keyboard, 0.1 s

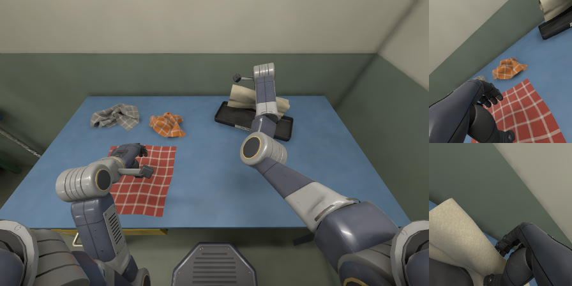R 222 477 677, 20 97 16, 21 -21 96, 38, tips 18 5 124, 23 59 128, 6 57 130, -12 47 121, -28 48 109. L -249 485 283, -1 98 18, 8 18 -98, 60, tips 15 -9 124, 21 -84 125, 4 -84 125, -13 -85 121, -28 -87 109. Base. Head 0 52. Camera 1462, 0 79 61, 100 0 0

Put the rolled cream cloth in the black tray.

R> d2 f6 w3 x15 L> x1
